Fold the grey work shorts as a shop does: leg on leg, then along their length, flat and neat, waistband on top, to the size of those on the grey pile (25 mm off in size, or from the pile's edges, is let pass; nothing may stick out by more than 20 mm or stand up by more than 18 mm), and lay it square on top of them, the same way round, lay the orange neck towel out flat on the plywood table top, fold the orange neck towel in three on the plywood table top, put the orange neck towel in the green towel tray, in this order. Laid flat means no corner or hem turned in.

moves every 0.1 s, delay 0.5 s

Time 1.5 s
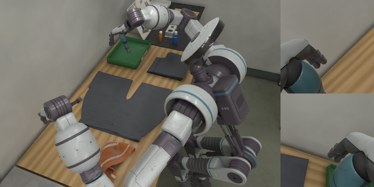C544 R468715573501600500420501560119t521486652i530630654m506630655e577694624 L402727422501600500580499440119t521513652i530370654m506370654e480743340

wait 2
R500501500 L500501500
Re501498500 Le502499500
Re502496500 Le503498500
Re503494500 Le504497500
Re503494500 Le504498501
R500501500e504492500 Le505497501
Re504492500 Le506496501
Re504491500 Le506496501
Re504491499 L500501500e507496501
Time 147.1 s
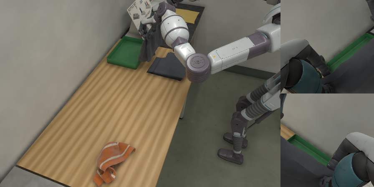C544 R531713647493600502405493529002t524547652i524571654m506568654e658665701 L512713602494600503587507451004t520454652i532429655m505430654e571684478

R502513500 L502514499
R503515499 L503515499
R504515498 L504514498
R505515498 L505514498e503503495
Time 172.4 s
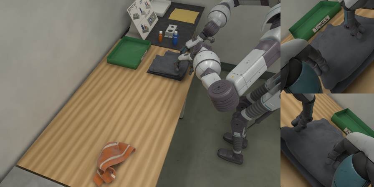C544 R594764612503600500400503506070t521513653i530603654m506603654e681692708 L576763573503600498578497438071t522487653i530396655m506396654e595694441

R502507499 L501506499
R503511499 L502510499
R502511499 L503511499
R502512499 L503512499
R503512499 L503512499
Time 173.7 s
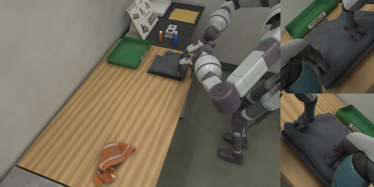C544 R596772611503600500400503505070t521513653i530603654m506603654e683698706 L578772572502600498578497437071t522487653i530397655m506396654e597698441

R500503500e498498500 L500503500
L500503501
R499501500i500500501m500500501
hold
Li500499500
hold
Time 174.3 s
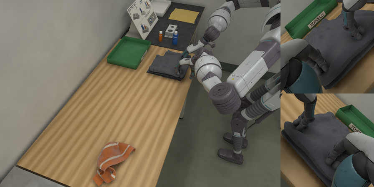C544 R596772611503600500400503505070t521513653i530603654m506603654e683698706 L579772572502600498578497437070t522487653i530397655m506396654e597698441

hold
R500502500 L500502500
R500503500i500501499 L500503500
R500503500m499501499 L500503500i499499500
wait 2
Rm500501500
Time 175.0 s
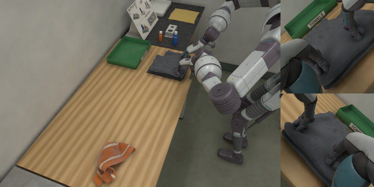C544 R596773611503600500400503505070t521513653i530603655m506603655e683698706 L579773572502600498578497437070t522487653i530397655m506396654e597698441

hold
R500502500 L499502500
R500503500 L499504500
R499503500 Li501499499m500501500
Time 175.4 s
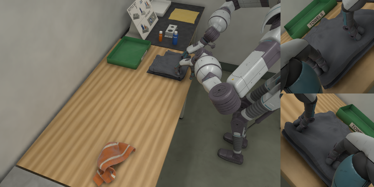C544 R596773610503600500400503505071t521513653i530604654m505604654e683698706 L579773572502600498578497437071t522487653i529397655m506396654e597698441

R499502501i500499500
Rm501500501
Lm499500500
Ri500500501 Li500500501
R500501500
R500502500 L500502500
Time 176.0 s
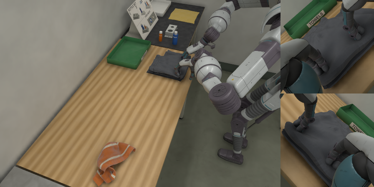C544 R596774611503600500400503505071t521513653i530604654m505604654e683698706 L578774572502600498578497437071t522487653i530396654m506397654e598699441

R500504500 L500503500
L500503500
Rm499500500 Lm501500500
hold
Ri499500499
Lm500499500
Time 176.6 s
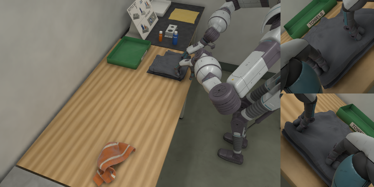C544 R596774611503600500400503505070t521513653i530604655m506604655e683698706 L578774572502600498578497437070t522487653i530396655m505397654e598699441

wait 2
Ri500499500 Li499500500
Ri501499500
R499500501 L500500500
R499496501 L500496500
R500491500i500500501m501500500 L500492500m500500501
R500487500 L500488500
R500486500 L500486500i501501500m500501500e495491500
R500486500 L500486500i501500500
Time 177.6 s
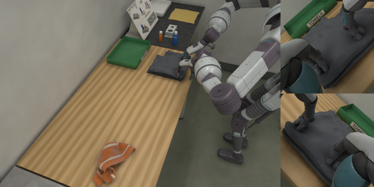C544 R596775610503600500400503505070t521513653i529603654m505603655e683699706 L578775572502600498578497437071t522487653i529396655m506396654e598699441

R501487500m499500500e497491503 L501487499
R504489498 L504489498
R507491497 L507491496
R509494496 L509494496
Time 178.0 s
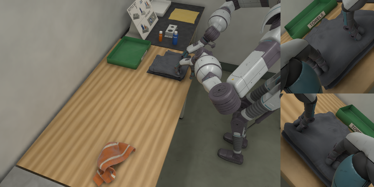C544 R596771611503600500400503505070t521513653i530603655m506603655e683697706 L579771572502600498578497437071t522487653i529396655m506396655e597697441

R508495497 L508496496
R505498498 L505498497
hold
hold
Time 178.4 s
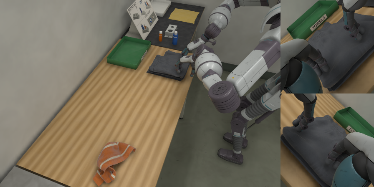C544 R597766610503600500400503505070t521513653i530603655m506603655e682694707 L579766571502600498578497437070t522487653i530397655m506397655e596695440

R500501506 L502501508
R501500514 L504501515
R502500520 L506501521
R502501523e517490511 L507500523
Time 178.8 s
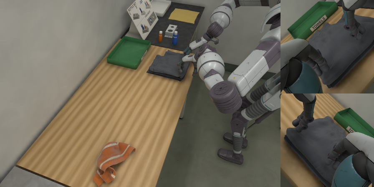C544 R600764609503600500400503505070t521513653i530603655m505603655e683694708 L582764570502600498578497437070t522487653i530397655m506397655e597694439

R502502523e517490510 L508501523
R502502522e517491510 L507502522
R502503517 L506504518
R502504513 L504504513
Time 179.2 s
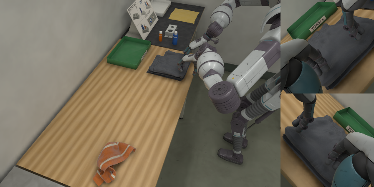C544 R600764612503600500400503505070t521513653i530603655m505603655e685694709 L583764572502600498578497437070t522487653i530397655m506397655e596696441

R501505508 L503505508
R501507504 L502507504
R501510501 L502510502
R502512500 L501511502
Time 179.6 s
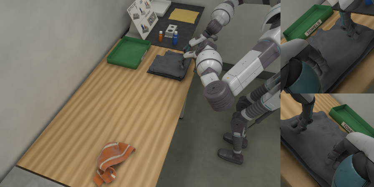C544 R601765622503600500400503505070t521513653i530603655m505603655e694690714 L586765583503600498578497437070t522487653i530396655m506397655e592705452

R502513500 L502513501
R502513500 L502513500e501502501
R502512500 L502511500
R502511500 L501509500m500499500
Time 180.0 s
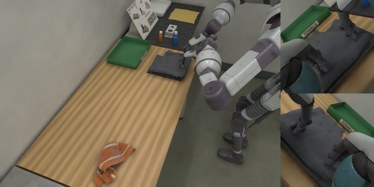C544 R602767625503600500400503505070t521513653i530603655m505603655e696690714 L587767586502600498578497437070t522487653i530396655m506397655e592707454

R501507500i500500499 L501507500
hold
R500501500m501500500
Li499500500
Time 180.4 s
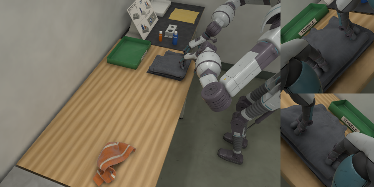C544 R602772625503600500400503505070t521513653i530603655m505603655e697693714 L588772586502600498578497437070t522487653i530396655m506397655e593709455

hold
hold
Lm500498500
R500498500i500500501 L499497500
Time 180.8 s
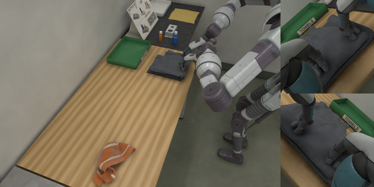C544 R603775625503600500400503505070t521513653i530604654m506603655e697694713 L588774586502600498578498437070t522487653i530396655m506397654e594710455

R500493500e498492502 L499490500i501500500
R500487500 L499483500m499498501
R499483500m499501500 L500478500
R500482500m499500500 L501477499m500501500
R500479500 L500476499
R500478500 L498476498500499500500
R499477501500501500500e497488504 L495476496
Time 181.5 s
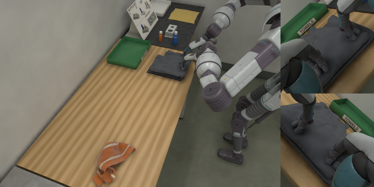C544 R603773625503600500400503505071t521513653i530604655m506603655e697693714 L588773586502600498578497437071t522487653i529396655m506396654e593709455

R498477503500502501500e498487504 L491476492500499500500
R496477505500503501500 L487476489500499500500
R495477508500503501500 L483477486500498501500
R493477510500503501500 L481480483e501476482
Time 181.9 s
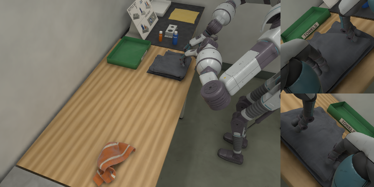C544 R603766625503600500400503505071t521513653i530604655m505604655e697690715 L588763586502600498578497437071t522487653i530396655m506396655e592706455

R492479511500503501500 L478481481501499501500e503473478
R491480512500503500500 L476483480501499501500
R492483512500503500500 L477487480
R491483512 L476487481500499500500
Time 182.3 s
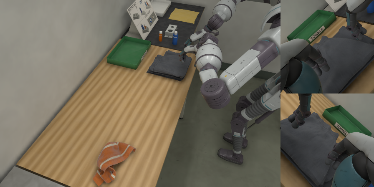C544 R602755626502600500400502508070t521513653i530604655m505604655e696684717 L584752583502600499579498439071t522487653i530396655m506396654e590699450

R492486511501502501500 L478490482501499500500
R492488511 L480493483
R495492508e500492502 L486496487500499501500
R498496504500501500500 L494498494
